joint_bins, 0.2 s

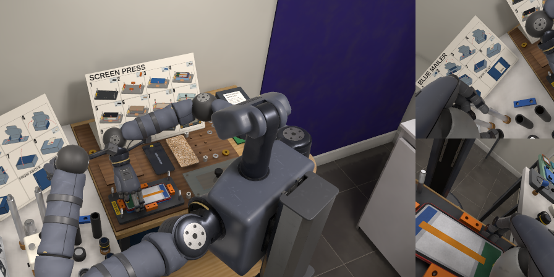R joints 84 1 -101 66 127 -84 -97, 432 75 38, -3 -5 -100, -93 38 1, 72, tips 15 3 124, 24 90 125, 6 90 125, -10 42 56, -22 42 51. L joints 130 84 -93 127 98 -85 32, 400 310 321, 0 0 -100, -97 25 0, 14, tips 15 -27 124, 15 -67 125, 6 -43 74, -10 -40 66, -21 -39 60. Torso joints 638. Base. Camera -383 739 1311, 46 -57 -68, -73 -67 7

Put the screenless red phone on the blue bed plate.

128 128 128 128 128 128 128 207 128 125 128 128 131 128 128 131 128 128 128 128 128 128 128 128 128 128 128 128 128 128 36 128 128 128 128 128 128 128 128 128 128 128 128 128 128 128 128 128 128 128
